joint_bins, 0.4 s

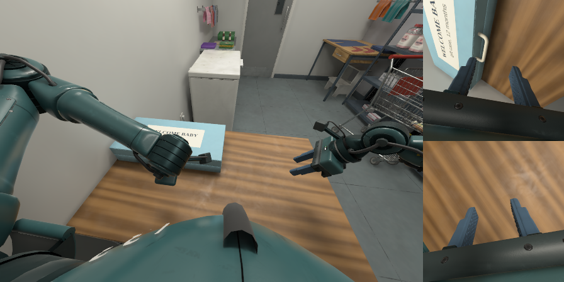R joints 84 74 -93 119 -84 55 -24, 421 -231 163, 21 45 -87, 90 -43 0, 51. L joints 101 35 -111 140 -116 102 20, 351 179 184, 44 35 -83, -88 1 -47, 51. Torso joints 422. Base. Head 8 45. Camera 110 11 552, 70 10 -71, 14 -99 0

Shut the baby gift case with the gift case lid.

done
